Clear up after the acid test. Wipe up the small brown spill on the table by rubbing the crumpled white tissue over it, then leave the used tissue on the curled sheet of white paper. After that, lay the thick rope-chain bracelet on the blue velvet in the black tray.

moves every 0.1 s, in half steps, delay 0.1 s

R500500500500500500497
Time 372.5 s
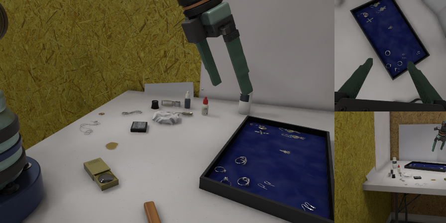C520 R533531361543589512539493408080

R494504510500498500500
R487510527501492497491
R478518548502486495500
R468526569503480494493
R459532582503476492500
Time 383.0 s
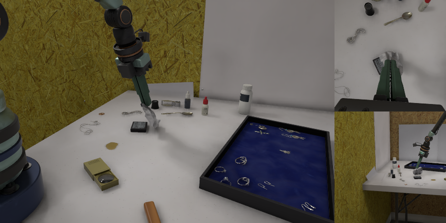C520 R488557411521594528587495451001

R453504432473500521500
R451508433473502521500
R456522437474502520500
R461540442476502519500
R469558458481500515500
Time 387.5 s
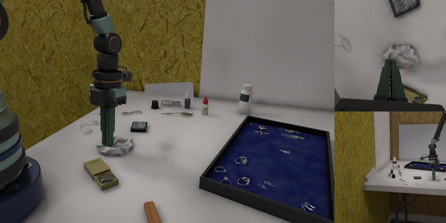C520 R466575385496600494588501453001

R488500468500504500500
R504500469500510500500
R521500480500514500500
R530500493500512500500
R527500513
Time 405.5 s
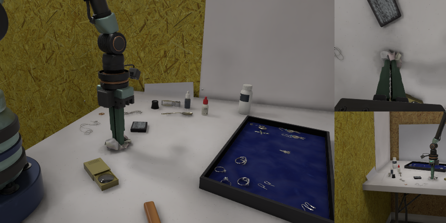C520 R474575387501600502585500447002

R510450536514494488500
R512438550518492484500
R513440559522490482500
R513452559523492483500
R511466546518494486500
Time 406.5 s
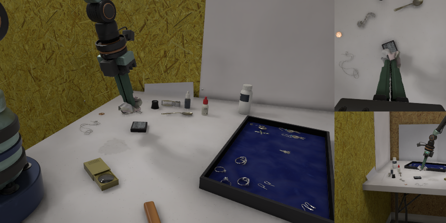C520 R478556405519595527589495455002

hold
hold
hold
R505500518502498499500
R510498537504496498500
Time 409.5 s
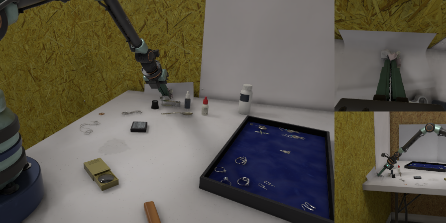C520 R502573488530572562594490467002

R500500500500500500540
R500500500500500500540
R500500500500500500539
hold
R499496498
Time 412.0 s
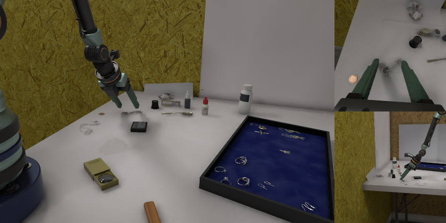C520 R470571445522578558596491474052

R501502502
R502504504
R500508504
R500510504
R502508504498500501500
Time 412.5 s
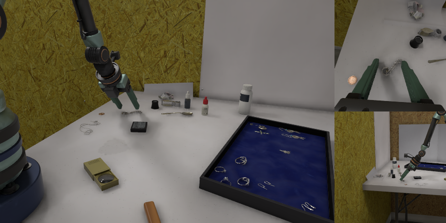C520 R471572446522578558596491475052

R501508502
R500510500
R500510500
R501510502
R500500500
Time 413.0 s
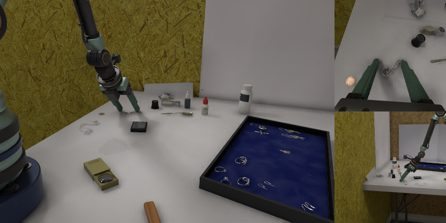C520 R471574446522579557596492475051

hold
hold
hold
hold
hold
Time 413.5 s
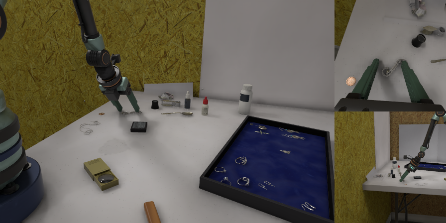C520 R471574446522579557596492475052

R503500501500500500468
R503502501
R503504501502500499460
R500504500500500500477
hold
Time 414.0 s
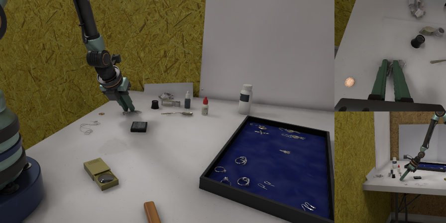C520 R471574447522578558596491474003

R498506496
R500504496
R502488495
R506466490500502500500
R511440492502502499500
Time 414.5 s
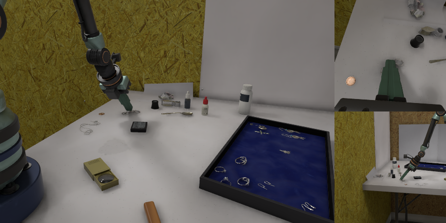C520 R471572446522579557596491474000

R511440492502502499500
R508468494
hold
hold
R497506499495500503540
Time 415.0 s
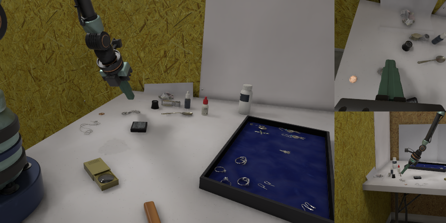C520 R473563444524578558596491473000

R493512499487498505540
R488520499480498508540
R486526498474498511533
R486528498472498510500
R486524498473496509500
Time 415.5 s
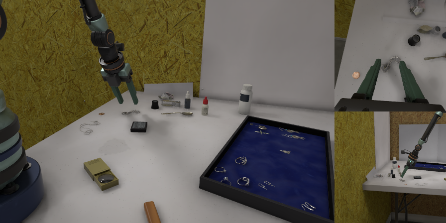C520 R471568444517588544597493476042

R487520498480498508500
R491514500485500506500
hold
R498502501498500501500
hold
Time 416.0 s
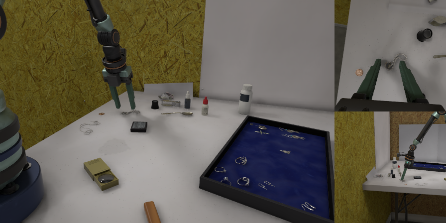C520 R468572444511595531597496478042

hold
hold
R500504500
R500508500500498500500
R500510500
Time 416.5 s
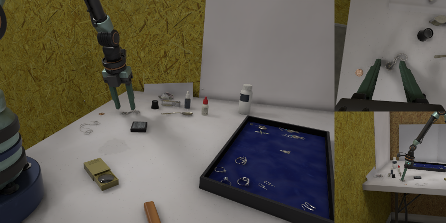C520 R468572444511595530597496478042

R500508500
R499508498
R500510500
R500510500
R500508500
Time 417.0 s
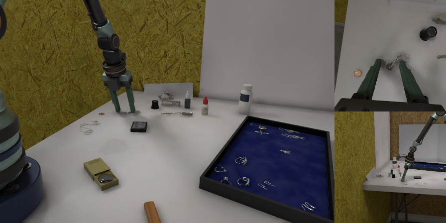C520 R468575444511595530598495479042

R500510500
R500500500
hold
hold
hold
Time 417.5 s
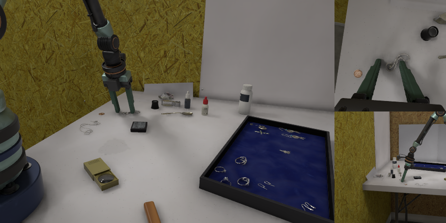C520 R468575444511595530598495479042

hold
hold
R502500499500500500484
hold
R502502499
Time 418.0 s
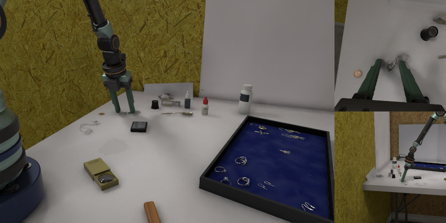C520 R468575444511595530598495479027

hold
R502502499500500500484
hold
R500502500500500500497
hold
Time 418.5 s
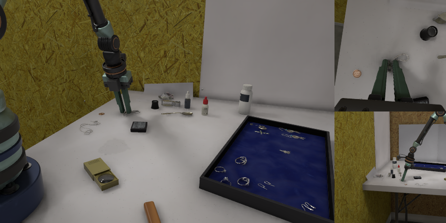C520 R468575444511595530598495479011

R500502500500500500495
hold
R499500498
R501488497502500499500
R504474495505502497500
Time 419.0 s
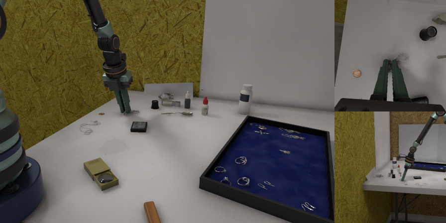C520 R468575443511594531598495478008

R509454495510502497500
R512440494512504496500
R511436492512504496500
R510442493511502494500
R508458494507502496500
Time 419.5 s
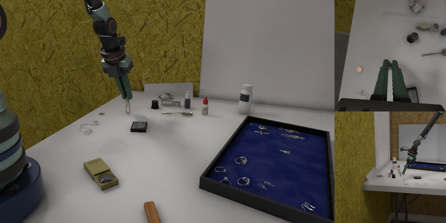C520 R471560442516591539597494475008

R507474496504502498500
R504490498
hold
R500500500
hold
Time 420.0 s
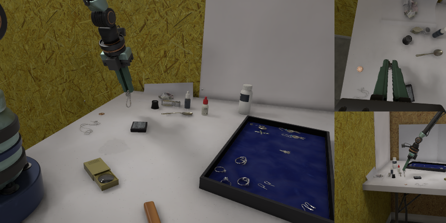C520 R472556441517589542596493474008

hold
hold
hold
hold
hold
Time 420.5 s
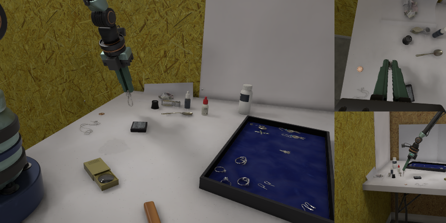C520 R472556441517589542596493474008

hold
hold
hold
hold
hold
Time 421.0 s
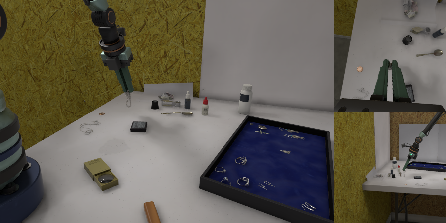C520 R472556441517589542596493474008

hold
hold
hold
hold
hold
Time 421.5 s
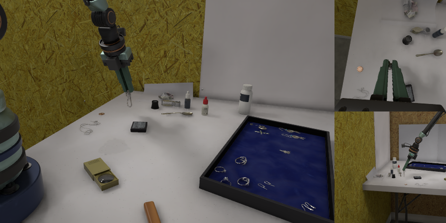C520 R472556441517589542596493474008

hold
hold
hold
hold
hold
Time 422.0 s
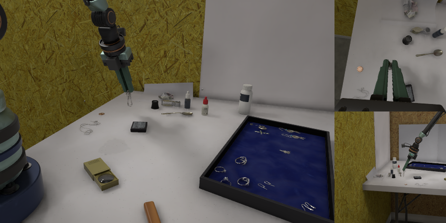C520 R472556441517589542596493474008

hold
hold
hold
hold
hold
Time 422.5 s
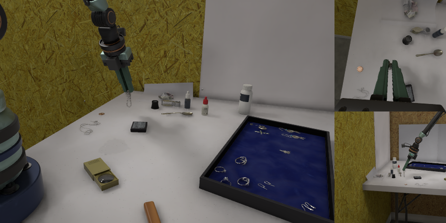C520 R472556441517589542596493474008

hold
R515492490502504499500
R534484478504510498500
R551476464505516497500
R569470450505520497500
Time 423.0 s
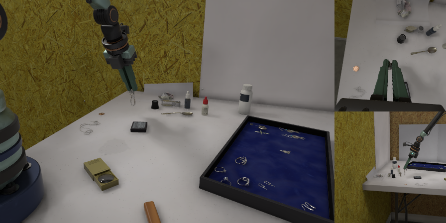C520 R477553438520588542595493469008

R580466445505524497500
R583468443505526497500
R587476439504526495500
R589484438506526495500
R591492437506526495500
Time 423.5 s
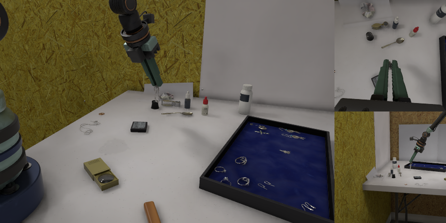C520 R498545423532585541585493448007

R592496434504526495500
R592500434503526494500
R590500435505526493500
R590500435505524493500
R593500436503524494500
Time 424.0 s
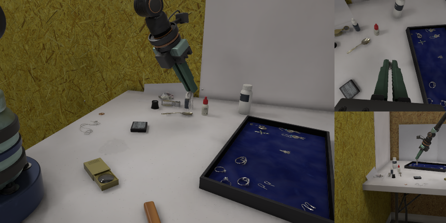C520 R522545406546581536569492429006

R592500434503524494500
R588502436503522494500
R588512436503520492500
R585524438503520492500
R571548445502516495500
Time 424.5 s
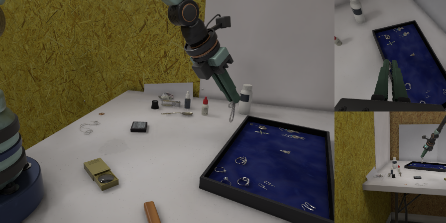C520 R546547389558577527553491415006

R558568456501512497500
R541570467501510497500
R528560476
R520548483500504500500
R516540487500504500500
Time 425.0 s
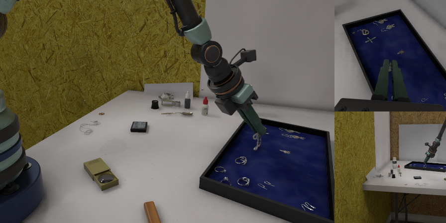C520 R559563380562575522544490411006

R512534489
R511528490500502500500
R506516495
hold
hold
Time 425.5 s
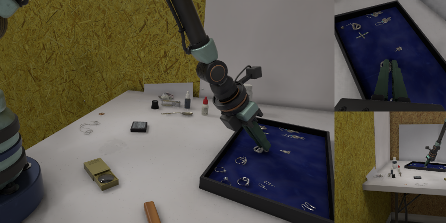C520 R562570378562575521542490410006

hold
R500500500500500500524
hold
hold
hold
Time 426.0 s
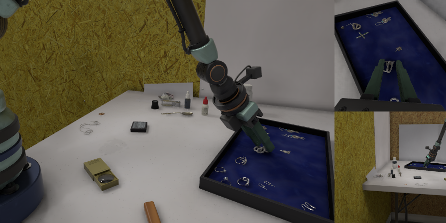C520 R562570378562575521542490410030

R496494497
R491480496
R481464494500500500515
R473446492
R468436490499500503525
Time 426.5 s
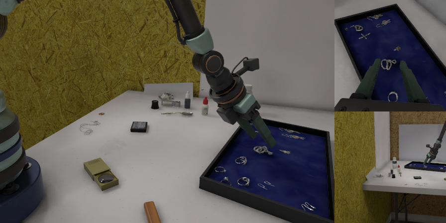C520 R558564377562575521542490410045

R467434488
R472444490499500503510
R481460494
R489476497
hold
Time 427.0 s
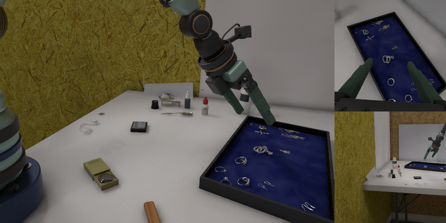C520 R551549375561577521542491410080

hold
hold
hold
hold
hold
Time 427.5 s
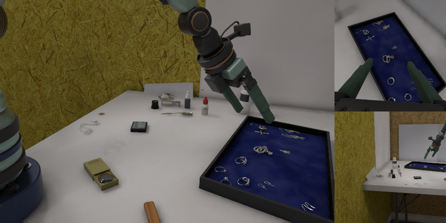C520 R551549374561577521542491410080

hold
hold
hold
hold
hold
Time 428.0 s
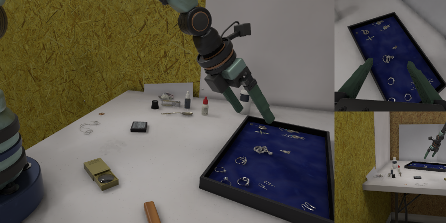C520 R551549374561577521542491410080

hold
hold
hold
hold
hold
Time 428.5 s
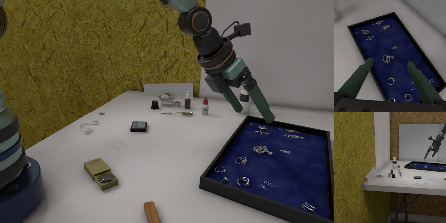C520 R551549374561577521542491410080

done
